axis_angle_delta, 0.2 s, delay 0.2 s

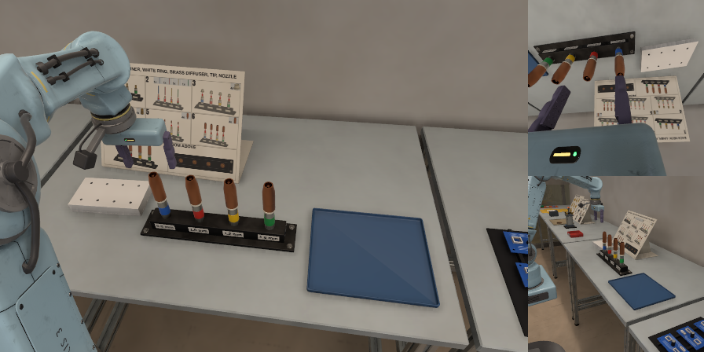R 535 118 273, 2 1 -100, 0 100 1, 72. Base. Camera 48 -173 717, 71 6 -70, 6 -100 -3

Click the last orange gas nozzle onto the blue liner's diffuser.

position: -0.7 -0.1 0.4; rotation: -0.58 0.77 0.28 0.4
base: 0.0 0.0 0.0
